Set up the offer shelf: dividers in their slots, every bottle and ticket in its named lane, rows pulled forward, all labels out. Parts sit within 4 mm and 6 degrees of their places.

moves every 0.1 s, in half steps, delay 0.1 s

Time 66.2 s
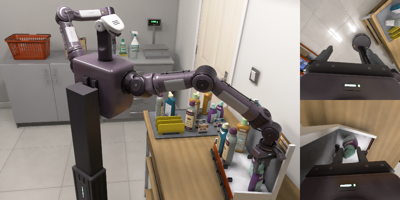C527 R632698463500600500405500470036e559596487 L430626672500600500580500440110e377559618

hold
hold
R497492499
R497480499
R496468501500504500500
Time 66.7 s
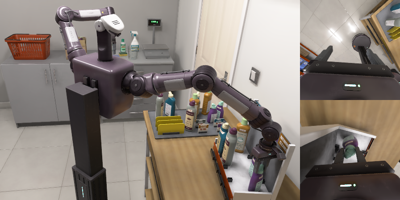C527 R632698463500600500405500470035e559596487 L430626672500600500580500440110e377559618

R493464505500508500500
R490470506499516498500
R489482511499526498500
R490494513500532500500
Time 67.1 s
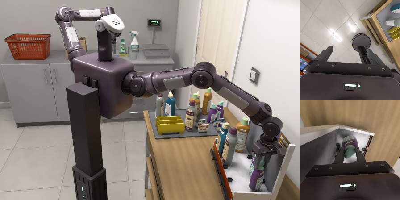C527 R631692464500600500403500476034e557591487 L430626672500600500580500440110e377559618

R490498513501536502500
R490498513500536500500
R490496513500536500500
R490494513502536499500e498496501
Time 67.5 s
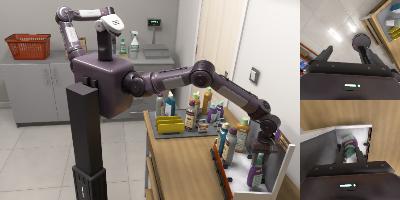C527 R630691466500600500400500499034e556590486 L430626672500600500580500440110e377559618

R488496513502536499500
R488494513500536500500
R491494514500536500500
R491496514500536500500
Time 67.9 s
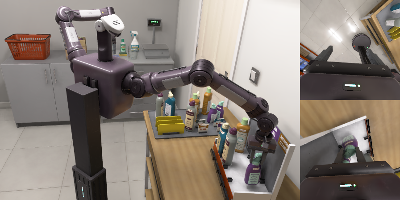C527 R628691470500600500405500530034e555589485 L429626672500600500580500440110e377559618

R490496513500536500500
R490496513500536500500
R488496513500536500500
R488496513500536500500
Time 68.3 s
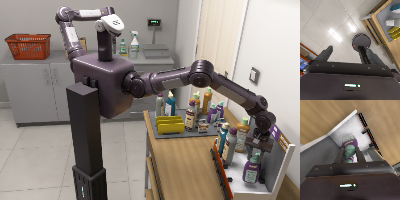C527 R627691473500600500417500555034e554589483 L430626672500600500580500440110e377559618

R491496514500536500500
R490496513500536500500
R490496513500536500500
R491496514500536500500
